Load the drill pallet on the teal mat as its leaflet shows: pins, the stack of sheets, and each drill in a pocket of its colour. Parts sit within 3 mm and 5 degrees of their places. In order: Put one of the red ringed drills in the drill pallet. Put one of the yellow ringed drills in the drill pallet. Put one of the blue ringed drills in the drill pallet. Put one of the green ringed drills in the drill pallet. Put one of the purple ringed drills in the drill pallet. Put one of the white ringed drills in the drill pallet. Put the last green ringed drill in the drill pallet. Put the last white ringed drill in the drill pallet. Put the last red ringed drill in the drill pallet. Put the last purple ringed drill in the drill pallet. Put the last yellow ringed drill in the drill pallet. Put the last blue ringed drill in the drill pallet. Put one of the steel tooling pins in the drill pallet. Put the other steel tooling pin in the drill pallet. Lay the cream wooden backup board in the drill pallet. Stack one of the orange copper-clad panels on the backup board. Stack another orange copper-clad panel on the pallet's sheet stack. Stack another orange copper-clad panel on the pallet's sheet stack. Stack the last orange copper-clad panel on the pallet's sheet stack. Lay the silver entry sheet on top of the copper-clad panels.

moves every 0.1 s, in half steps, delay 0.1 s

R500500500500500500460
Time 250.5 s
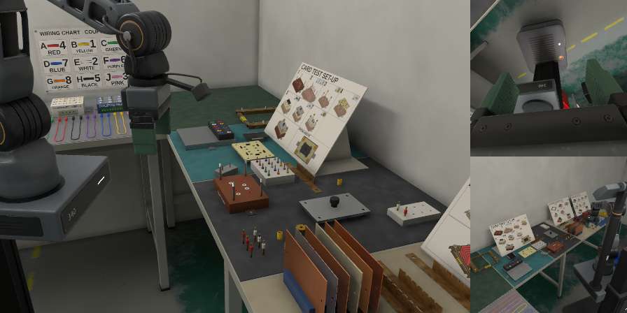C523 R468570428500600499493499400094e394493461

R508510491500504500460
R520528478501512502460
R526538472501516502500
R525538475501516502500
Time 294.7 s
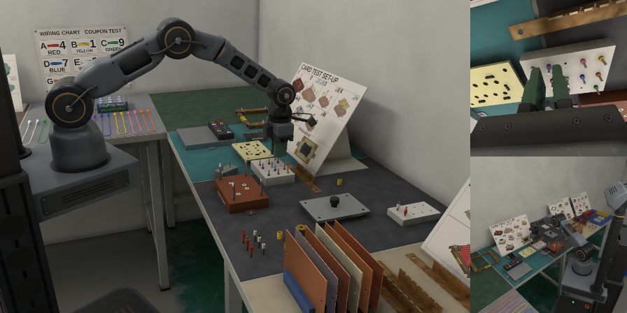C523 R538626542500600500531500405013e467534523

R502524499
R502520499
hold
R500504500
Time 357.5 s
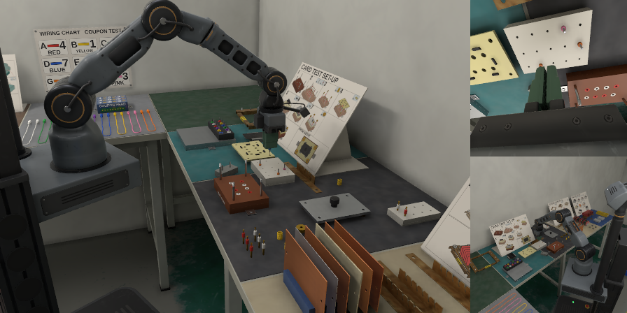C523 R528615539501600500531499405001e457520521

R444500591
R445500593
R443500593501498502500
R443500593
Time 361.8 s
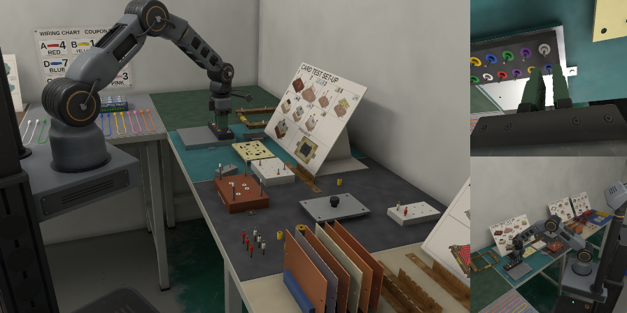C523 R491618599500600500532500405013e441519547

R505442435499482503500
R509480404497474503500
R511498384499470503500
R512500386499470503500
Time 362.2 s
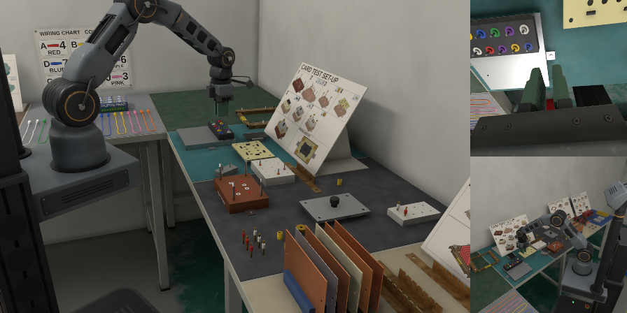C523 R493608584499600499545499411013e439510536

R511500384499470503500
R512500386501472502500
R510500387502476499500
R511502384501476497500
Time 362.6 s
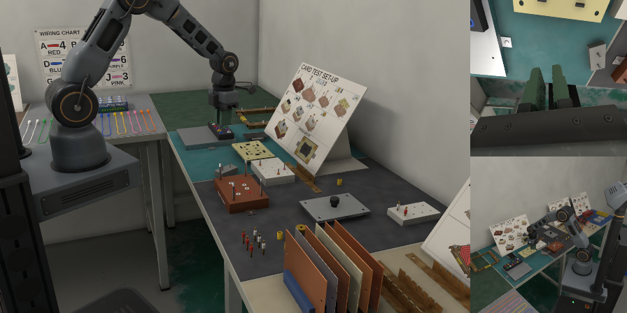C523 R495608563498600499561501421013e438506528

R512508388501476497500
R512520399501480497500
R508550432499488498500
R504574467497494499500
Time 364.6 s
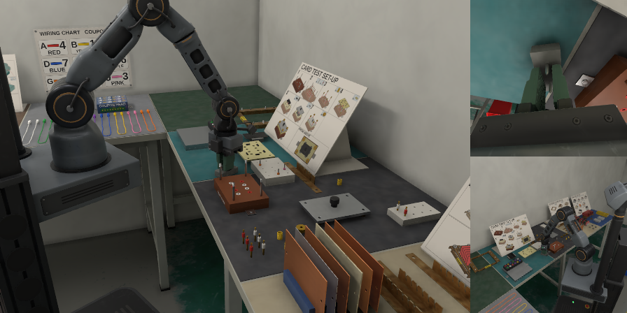C523 R497633535500600500575500434013e451513521

R500500500500500500486
hold
hold
hold
hold
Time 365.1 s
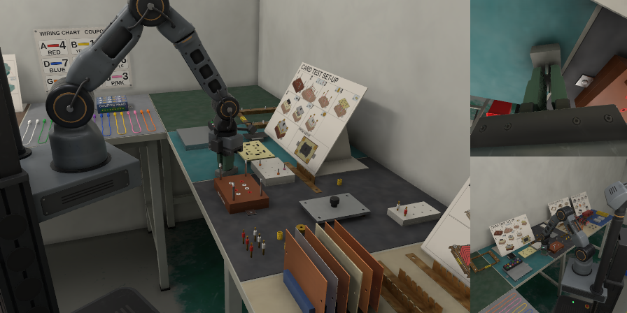C523 R497633535500600500575500434003e451513521

hold
hold
hold
R500474500
R500448500
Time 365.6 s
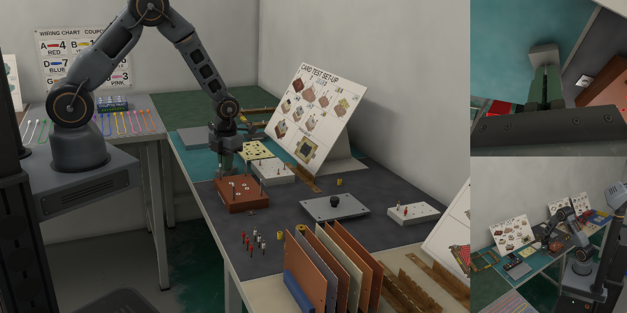C523 R497633535500600500575500434002e451513521

R500420500
R498404501
R494396508500504500500
R490406520500510500500
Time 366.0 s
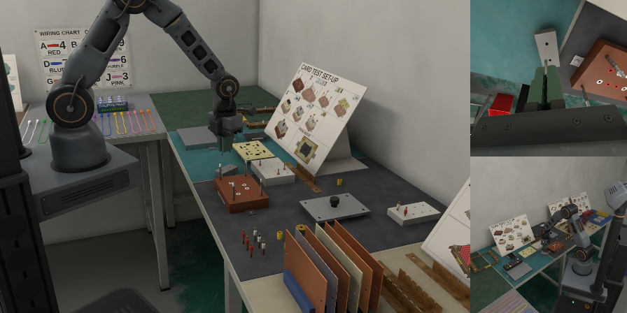C523 R497613536500600500574500433003e439503517

R484440541499520503500
R478474560499532503500
R473496570499536503500
R471500571501538502500
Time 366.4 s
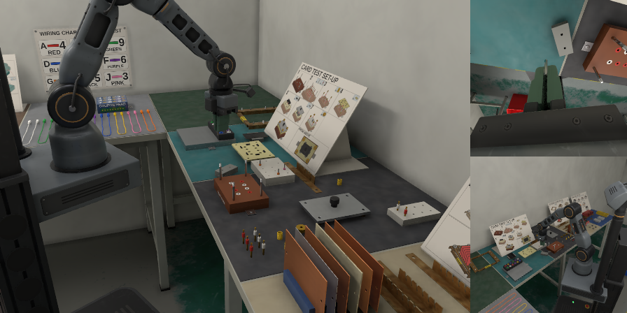C523 R492604547500600499560499420003e433501519

R473502570501538502500
R473502570498538501500
R473500570498536501500
R473500568500536500500
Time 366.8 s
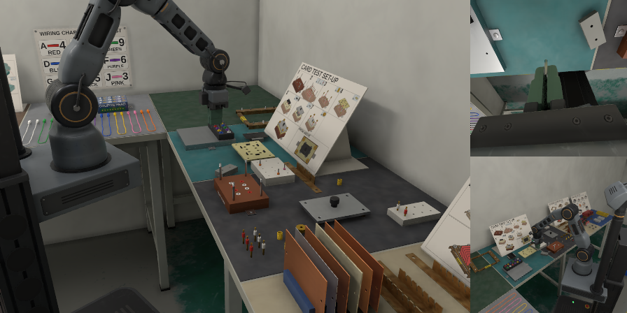C523 R487605560499600498539499408003e432502524

R475500568500538500500
R476500567500538500500
R476500567501536497500
R475500568501536497500
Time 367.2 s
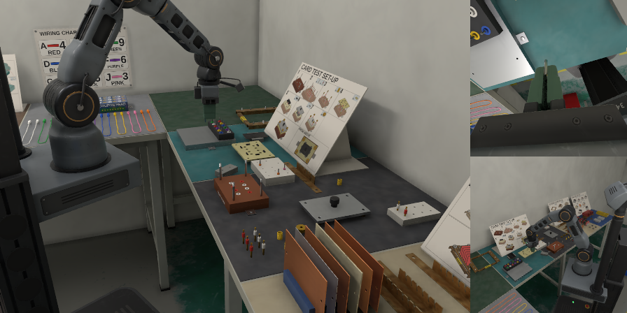C523 R482605575499600499510499401003e431504531

R475500568501538497500
R476506561502536499500
R483534548502530499500
R488564534502520499500
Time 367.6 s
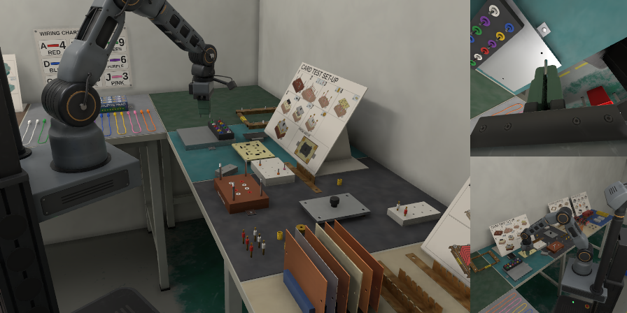C523 R477606587500600499487499401003e430505536

R495586516500510500500
R500584506
R501570502
R500552500
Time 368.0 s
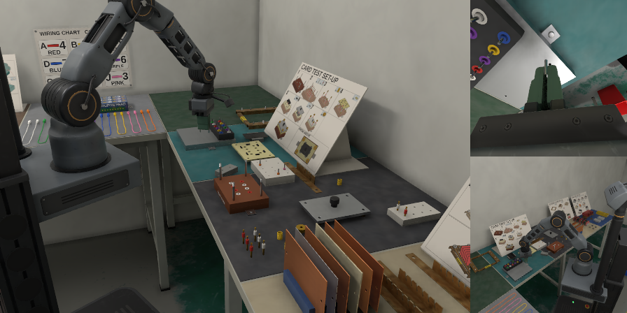C523 R476624590500600499481499402003e436514545

R499528498
R499510498
hold
hold
R500502500
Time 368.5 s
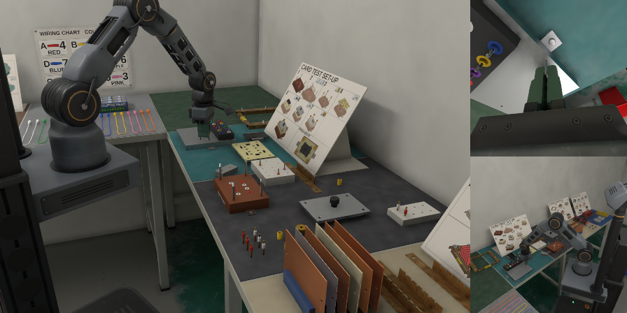C523 R476628590500600500481500402003e437516547

R500506500
R499510503
R499512503
R500512500
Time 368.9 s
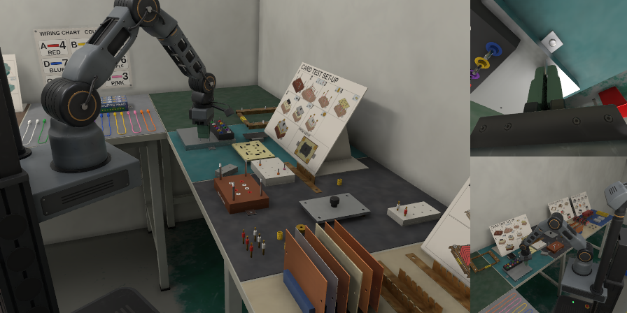C523 R476629591500600500481500402003e438517547

R499512498
R499514498
R500520500
R500500500
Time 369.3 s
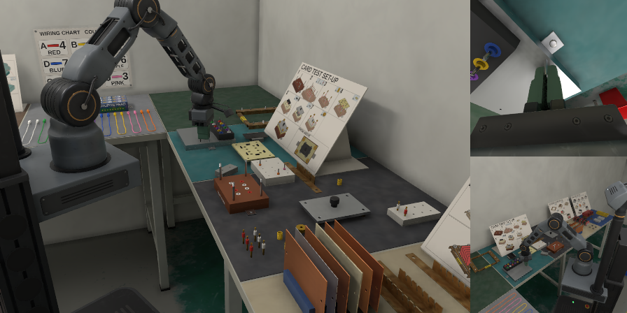C523 R476630591501600500481500402003e438517548

hold
hold
hold
hold
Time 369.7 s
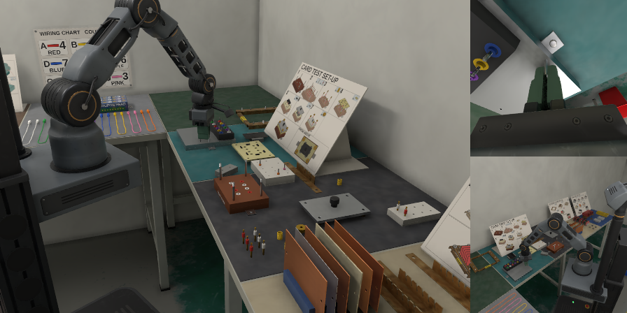C523 R476630591500600500481500402003e438517547

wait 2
R500496500
R499494498
hold
R499502498
R499508498
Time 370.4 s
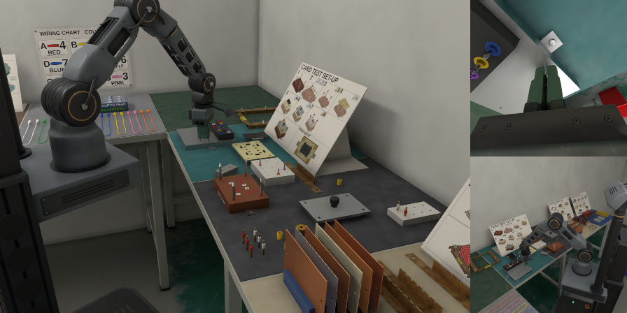C523 R476629590500600500481500402003e438517547

R499512498
R500512500
R500516500
R501500502500500500500
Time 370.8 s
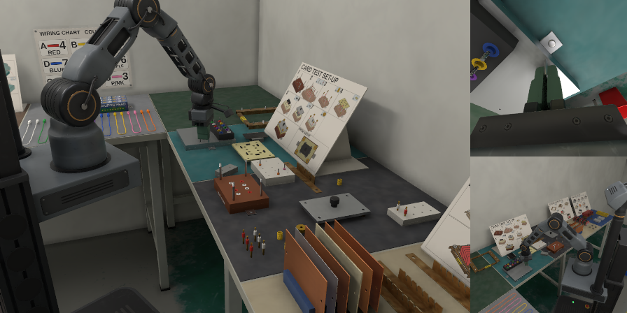C523 R476630590501600500481500402003e438517548

R500500500
hold
hold
hold
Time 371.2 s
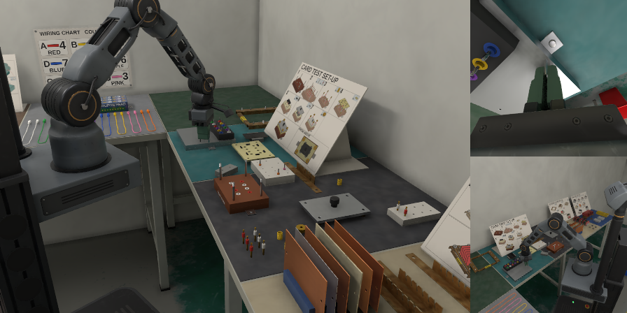C523 R476630590501600500481500402003e438517547

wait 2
R500498500
R500494500
hold
R502498499
R502504499
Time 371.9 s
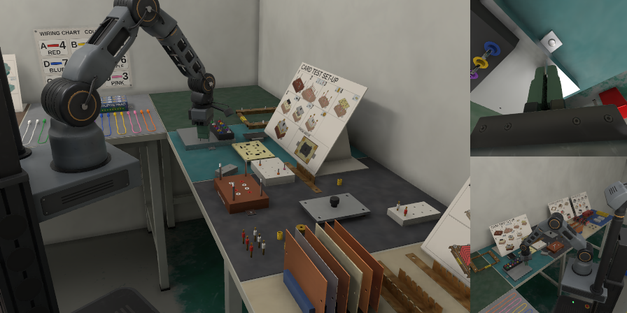C523 R476629590501600500481500402003e437517547

R502508499
R502512499
R500512500
R500518500501500502500
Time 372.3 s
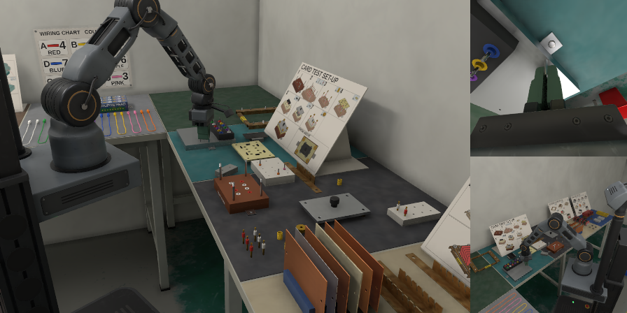C523 R476630590501600500481500402003e438517547

R500500500501500502500
hold
hold
hold
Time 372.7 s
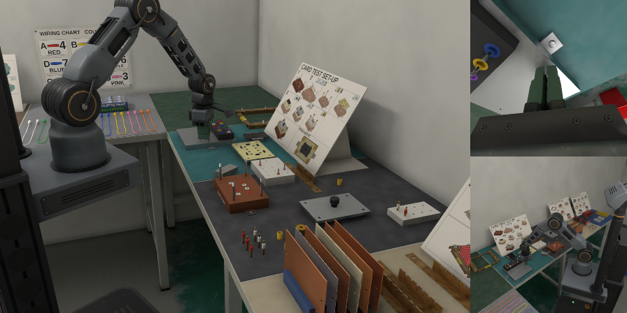C523 R476630590501600500481500402003e438517547

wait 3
R500496500
R500494500
R498496501
R496500501
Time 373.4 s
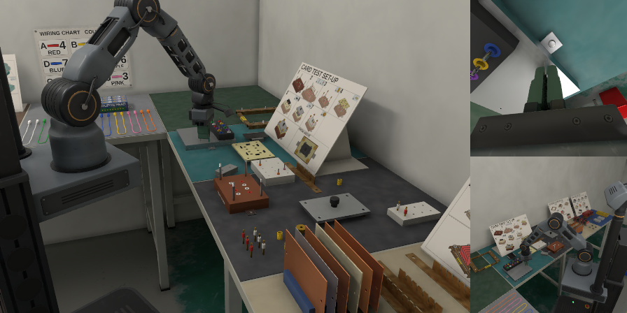C523 R476629590501600500481500402003e438517547

R499506503
R500510500
R500512500
R500516500
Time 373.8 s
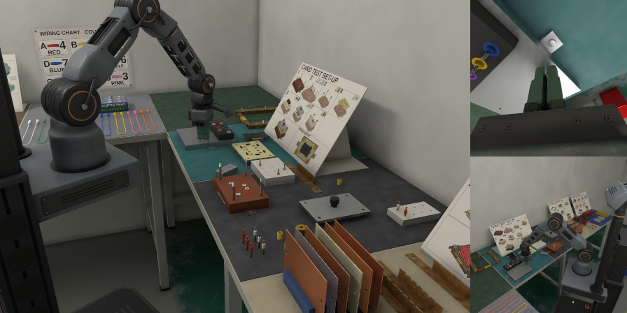C523 R476630590501600500481500402003e438517547

R500520500
R500500500
hold
hold
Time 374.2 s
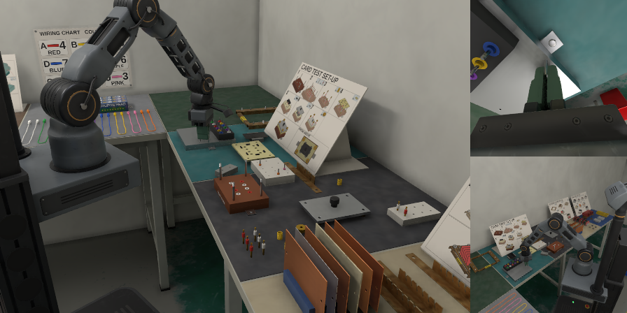C523 R476630591501600500481500402003e438517547

hold
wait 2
R500500500
R500496500
R500494500
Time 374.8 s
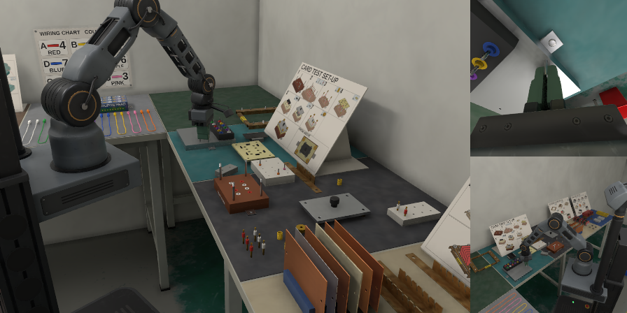C523 R476630590501600500481500402003e438517547

R497496499
R497502499
R499506498
R500510500
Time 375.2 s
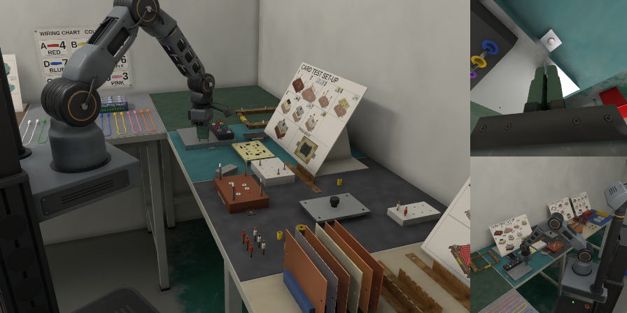C523 R475630590501600500481500402003e437517547

R500512500
R500516500
R501500502
R500500500
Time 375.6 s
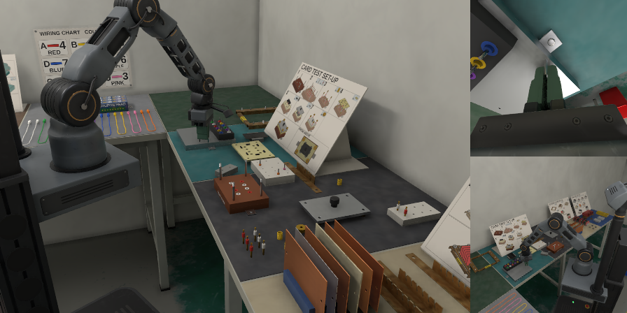C523 R475630590500600500481500402003e438517547

hold
hold
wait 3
R500498500
R500496500
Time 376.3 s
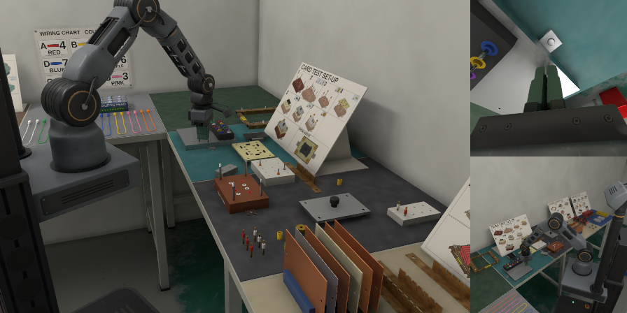C523 R475630590500600500481500402003e437517547

R503494501
R506496500
R506502500
R504510499
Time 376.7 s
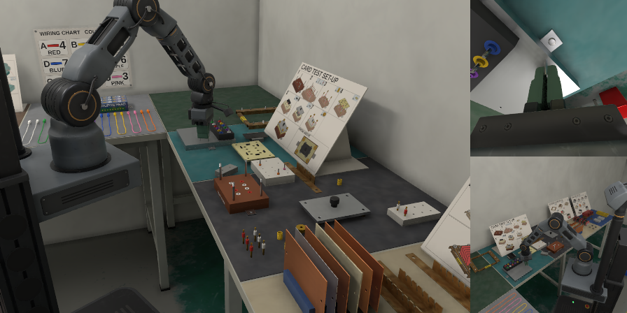C523 R476629590501600500481500402003e438517547

R502512499
R500512500
R500516500
R501500502
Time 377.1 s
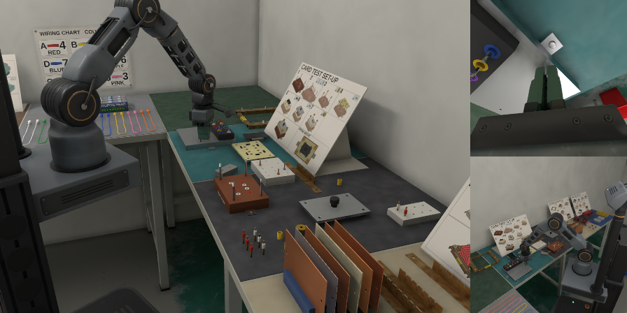C523 R476630590501600500481500402003e438517547

hold
hold
R499502498
hold
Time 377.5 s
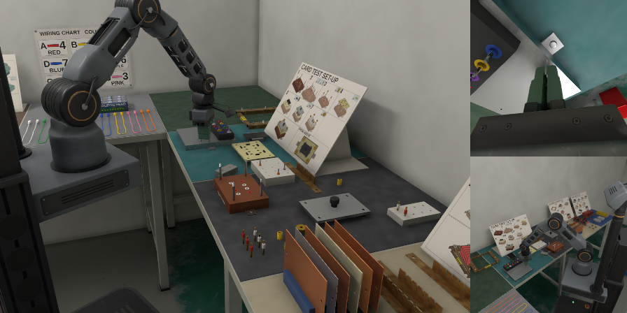C523 R476630590501600500481500402003e438517547

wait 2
R499498498
R499496498
R497494499
R496498499
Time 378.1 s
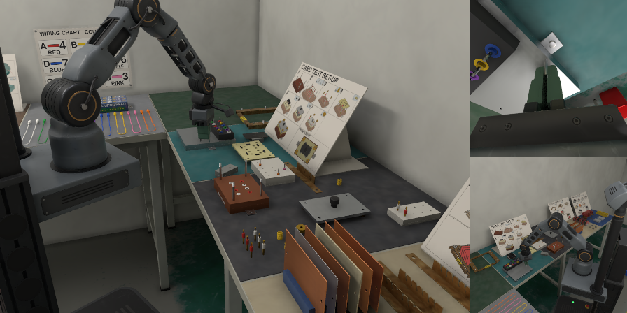C523 R476629590501600500481500402003e438517547

R496504499
R497510499
R500512500
R500514500
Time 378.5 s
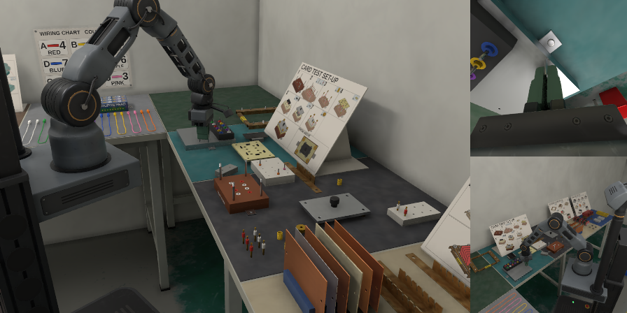C523 R475630590500600500481500402003e438517547

R500518500
R500500500
hold
hold
